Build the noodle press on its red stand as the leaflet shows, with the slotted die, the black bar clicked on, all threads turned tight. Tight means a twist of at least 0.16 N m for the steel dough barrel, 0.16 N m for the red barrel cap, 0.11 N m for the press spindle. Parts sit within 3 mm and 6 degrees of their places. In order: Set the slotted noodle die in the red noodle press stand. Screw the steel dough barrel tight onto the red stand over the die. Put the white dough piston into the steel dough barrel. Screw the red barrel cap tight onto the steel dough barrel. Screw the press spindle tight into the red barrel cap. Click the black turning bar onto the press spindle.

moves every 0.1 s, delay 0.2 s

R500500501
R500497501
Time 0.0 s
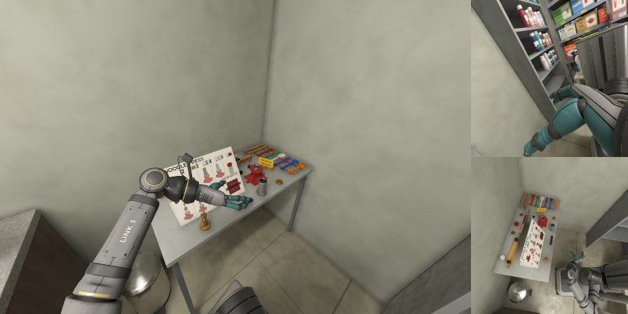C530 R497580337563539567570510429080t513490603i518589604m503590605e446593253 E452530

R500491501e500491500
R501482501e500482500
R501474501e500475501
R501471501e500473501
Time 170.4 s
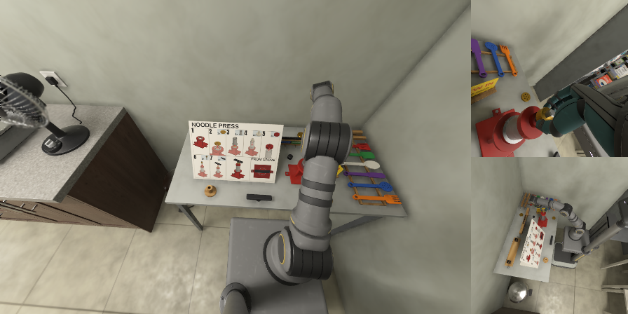C554 R586624354500600500538500407020t514523604i517556605m503555605e546563306 E503554

R500501500500499500500t500501500i500499500m500499500
R500501500500496500500t500499500i500501500m500501500
R500501501500492500500t500499500i500502500m500502500
R500501501500483500500t500499500i500502500m500502500
R500500501500471500500t500498500i500502500m500503500
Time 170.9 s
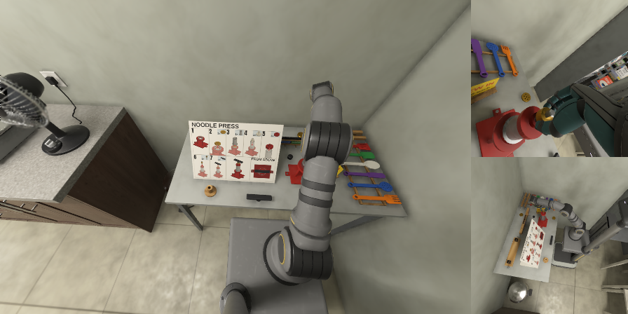C554 R586624354500600500542500409024t514520605i518558605m503557605e546562305 E503554

R500499500500455500500t500493500i500507500m500507500
R500499500500442500500t499494500i500506500
R499499500500435500500t499496500i500503500
R498499500500432500500
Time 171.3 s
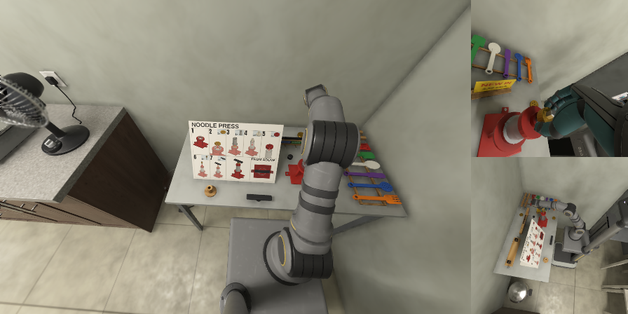C554 R586624354500600500581500442035t513516605i518564605m503563606e542554296 E503554

R498499500500432501500
R499500500500433501500
R499500500500440500500
R499500500501448500500
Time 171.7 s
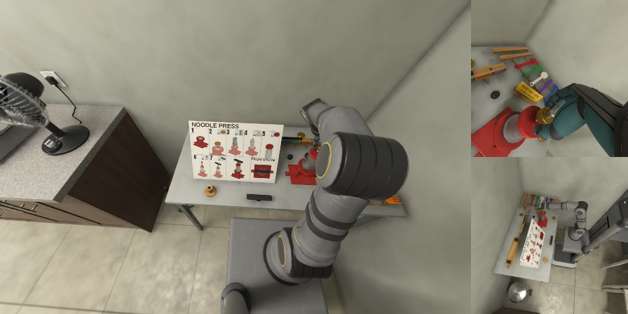C554 R586624354499600499597501525037t513515605i518564605m503565606e542545277 E503554

R500500500501454501500
R501500500500458501500
R502499500500462500500
R501499500500465499500
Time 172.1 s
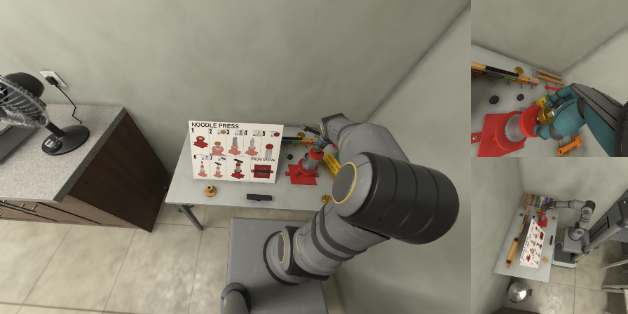C554 R585624354499600499563502577037t513515605i518564605m503565606e543544268 E503554

R501499500501465500500
R500500501500461500500
R500500501501457501500
R500499502501453501500
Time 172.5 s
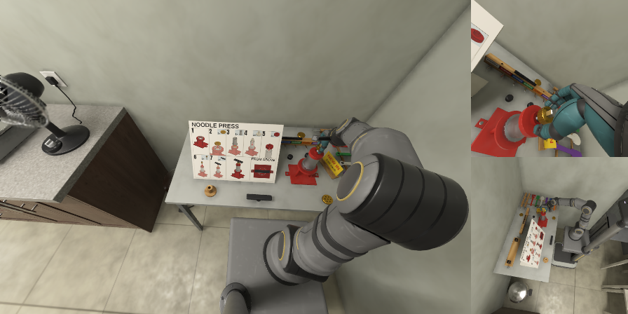C554 R585624354500600498522502597037t513515605i518564605m503565606e545544269 E503554

R501499502501446501500
R501499501501438500500
R501500500501433500500
R500500500501431501500
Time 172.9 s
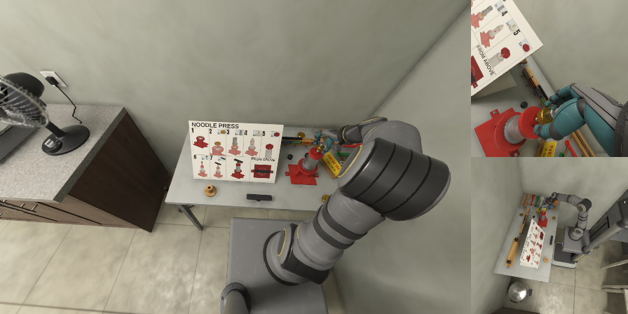C554 R585624354500600499456501590037t513515605i518564605m503565606e551547279 E503554

R500501499500431501500
R500500499500434501500
R501500499500445501500
R500499500500459501500
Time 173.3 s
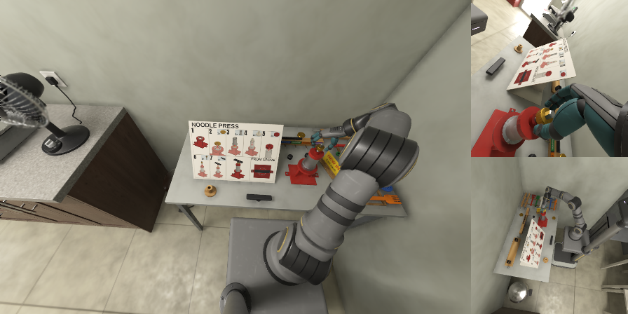C554 R586624354500600500403500524037t513515605i518564605m503565606e562558294 E503554

R500499500500477500500
R500500500499490500500
R500500500
R500500500500500500500
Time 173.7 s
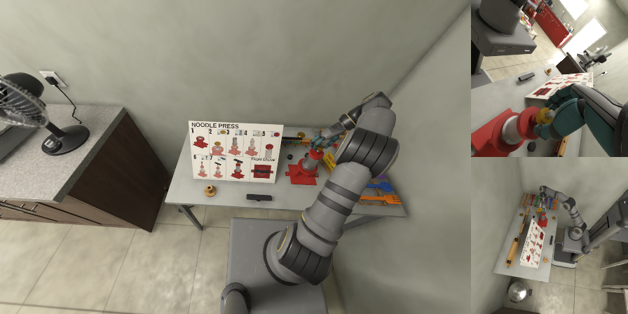C554 R586624354500600500401499486037t513515605i518564605m503565606e565564300 E503554

hold
hold
R500499501t500504500i500497500m501496500
Rt500506500i500495500m501494500
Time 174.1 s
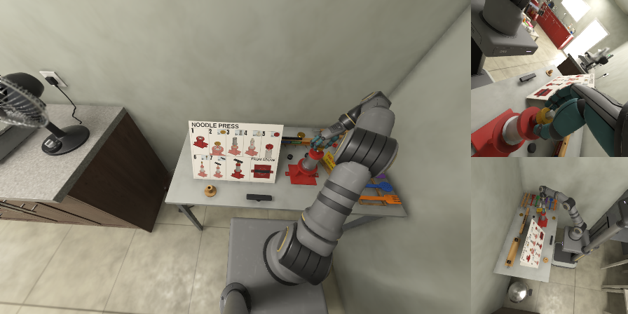C554 R586624354499600500401499485037t513515605i518564605m503565606e565564300 E503554

R500499501500501500500t500506500i500495500
Rt500505500i500495500m500494500
R500500500500502500500t499500500i500495500m500494500
R500500500500502500500t500499500i500495500m500494500
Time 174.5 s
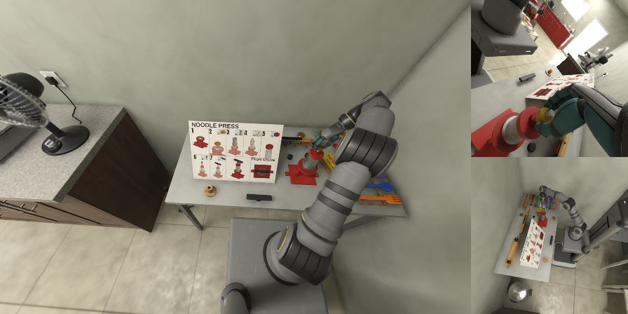C554 R586624354500600500401500486026t513519605i518558605m504558606e565564300 E503554

R500500500500504500500i500499500m500494500
R500500500500507500500t501510498i500496499m500498499
R501500500500517500500t502519495i499491497m500496497
R501500500500528500500t502522494i499489496m500495497
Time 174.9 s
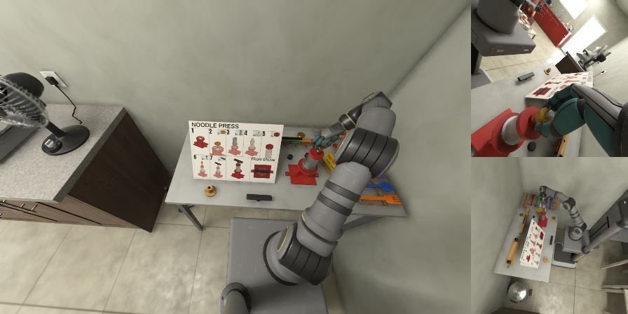C554 R586624354499600500400499491024t513519605i518556606m504554606e564563299 E503554

R500499500500544499500t502516496i499491497m500495498
R499499501500558499500
R499500501500566500500t502516496i500490497
R499500501500568500500t502518495i500489497m500494498
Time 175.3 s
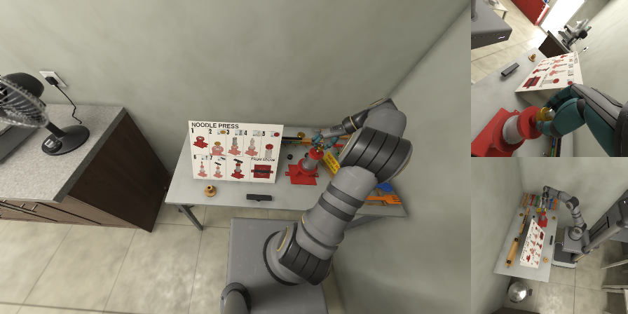C554 R586624354500600500409501541021t513521604i517555605m503555605e560555291 E503554

R500500501500568500500t502521493i500488496m500493497
R500500501500566500500t503522493i499487496
R500499501500557500500
R500500500500548499500
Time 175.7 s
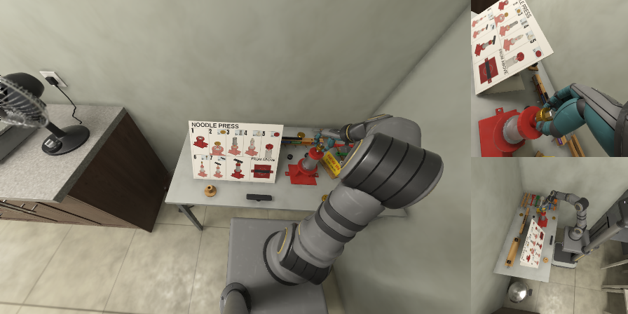C554 R586624354500600499473501596020t512521604i518555605m503555605e549546276 E503554

R500500500500541499500m501492497
R500500501500538499500
R500500501500536500500
R500500501499534500500
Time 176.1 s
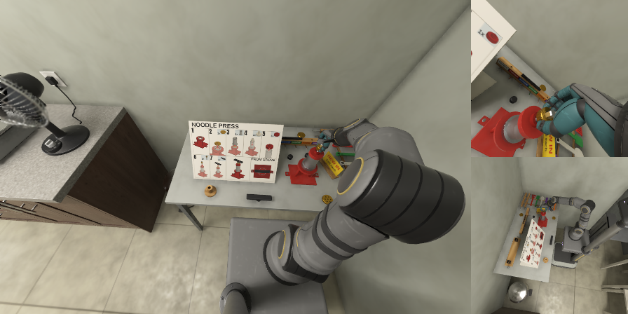C554 R586624354499600499531501595020t512522604i518556605m503556605e544544268 E503554

R500500501499534499500
R500500501499538499500
R500500501499545499500
R501500501499552498500
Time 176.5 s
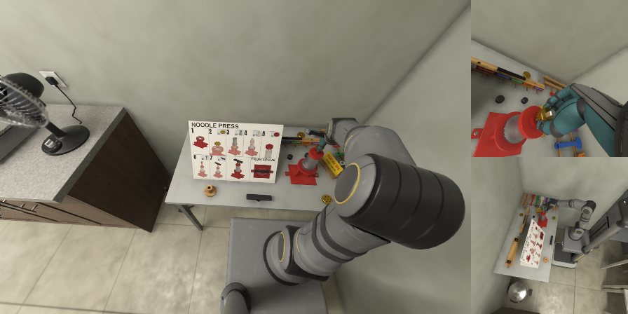C554 R585624354498600500569501572020t512523604i518556605m503556605e543544268 E503554

R501499501499559498500
R501499501499565498500
R501500501499568499500
R501500500498568499500
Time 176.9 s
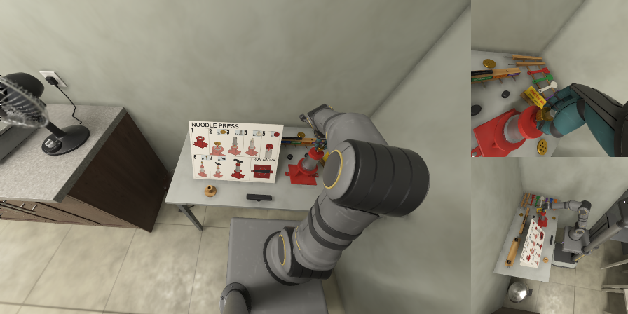C554 R586624354499600501600501507021t512522604i518556605m503556605e542546280 E503554

R501500500498568499500
R500500500498566499500
R500500500499556500500
R500499500499541500500
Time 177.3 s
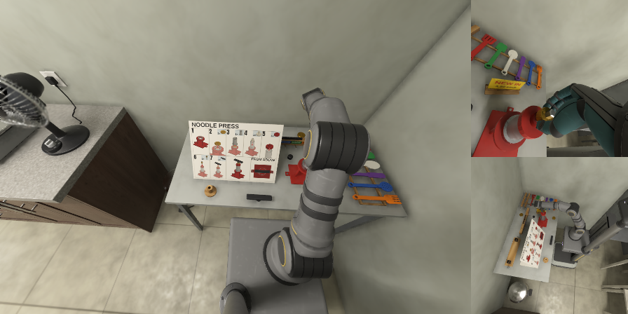C554 R586625354500600500570500428020t512522604i518556605m503555605e543557299 E503554

R500499500500523500500
Rt503513497i499489497m500494498
R500499500500502500500
Rt503516495i499488496m500493497
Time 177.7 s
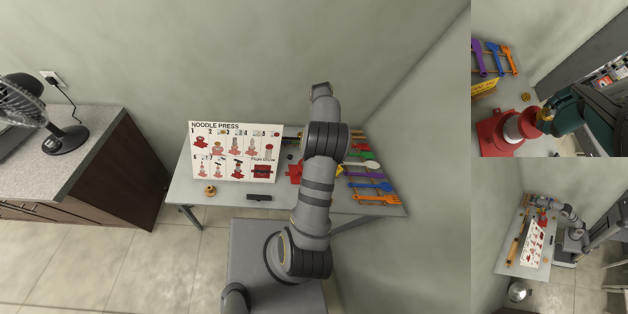C554 R586625354500600500538500407021t513522604i518556605m503556605e546563306 E503554

Rt502518494i499487495m501492497
Rt502515496i499489497m501494498
Rt501505499i500496499m500498499
R500499500500499500500t500499500i500501500m500501500
R500499500500496500500t500498500i500501500m500501500
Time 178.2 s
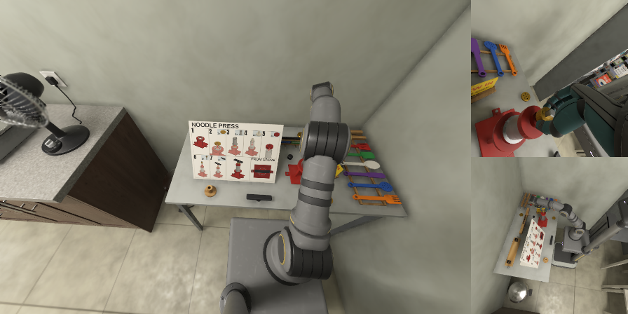C554 R586625354500600499538500407021t513522604i518556605m503556606e546563306 E503554

R500500500500492500500t500498500i500502500m500502500
R500500500500483500500t500498500i500502500m500502500
R500500500500471500500t500495500i500505500m500506500
R500499501500455500500t500495500i500506500m500507500
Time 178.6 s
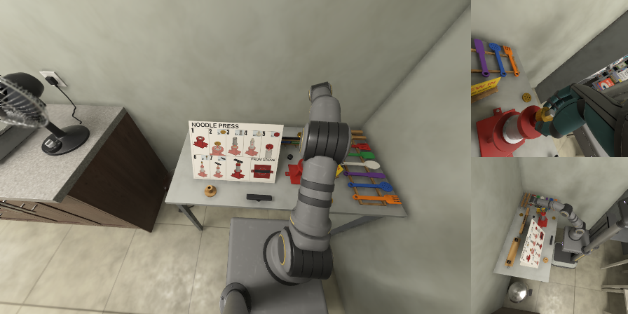C554 R586625354500600499547500412026t513519605i518559606m503558606e545561305 E503554

R500499501500442501500m500505500
R500499500500435501500i499502500
R500500500500432500500
R499500500501432500500
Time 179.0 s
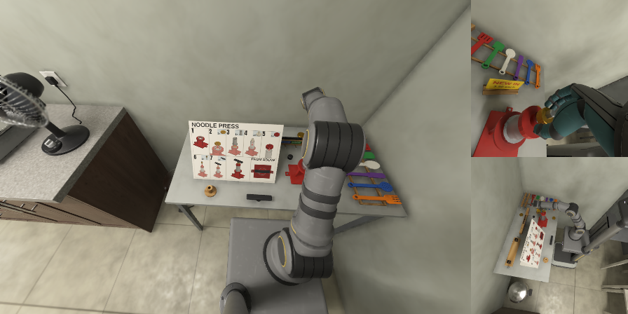C554 R586625354499600499592500461037t513515605i518564606m503564606e541551291 E503554

R499500500501433501500
R499500500500440501500
R499500501500447500500
R499500501500453500500
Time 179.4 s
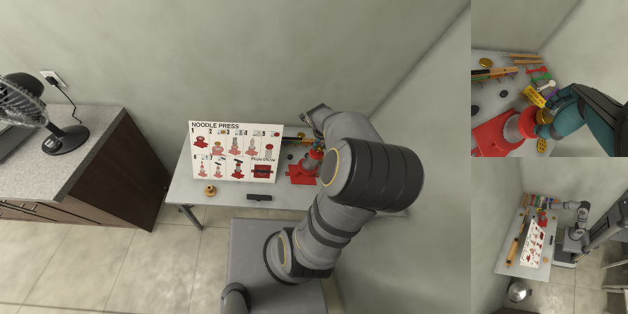C554 R586625354499600499590501543037t513515605i517564606m503564606e542544273 E503554

R500499501501459500500
R501499500501463500500
R502500500500466500500
R501500501500466500500
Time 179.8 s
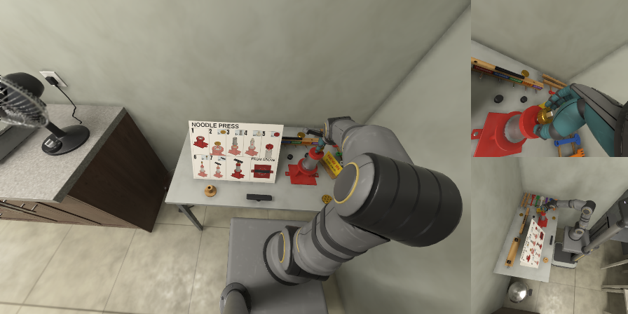C554 R585625354499600499554501584037t513515605i517564606m503564606e543544268 E503554

R500500501500462500500
R500499501501458501500
R500498501501454501500
R500499501501446501500
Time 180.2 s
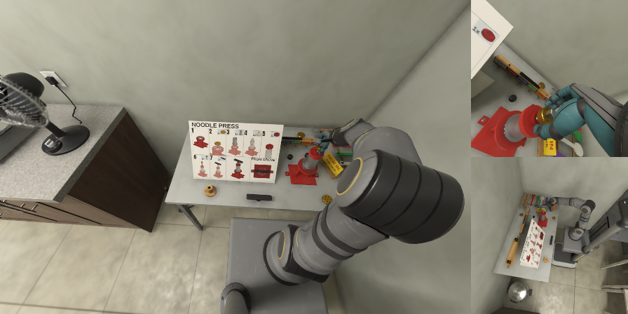C554 R586625354500600498510502599037t513515605i517564606m503564606e546544271 E503554

R500500501501438500500
R500500501501433500500
R500500500501432501500
R500500499500431501500
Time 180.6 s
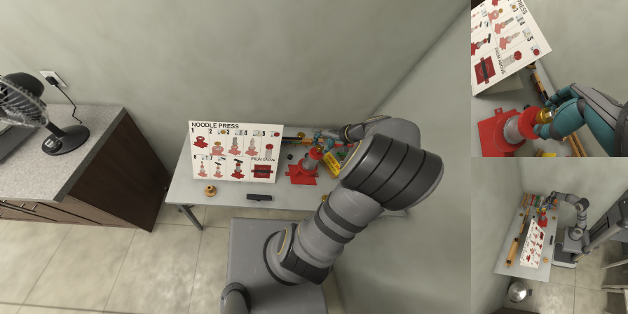C554 R585624354501600499439501579037t513515605i517564606m503564606e554549283 E503554

R501501499500433501500
R501500499500443501500
R501500499500457501500
R500499499500475500500
